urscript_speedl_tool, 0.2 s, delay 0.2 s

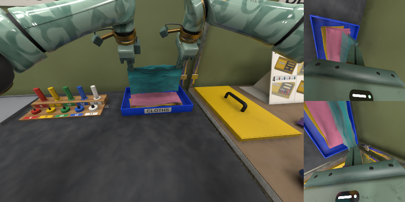R 120 133 461, -3 89 46, -9 -46 88, 2. L -89 136 437, -5 88 46, -8 -47 88, 2. Base. Head -6 36. Camera 317, 0 58 81, 100 0 0

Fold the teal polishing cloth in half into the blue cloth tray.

speedl(in_tool([-0.003, 0.051, 0.063, -0.03, -0.02, -0.01]), a=5) # right
rq_move(254) # right
speedl(in_tool([0.001, 0.046, 0.057, -0.05, 0.04, -0.02]), a=5) # left
rq_move(255) # left
set_base([0.000, 0.000, 0.00])
set_head([0.00, 0.00])
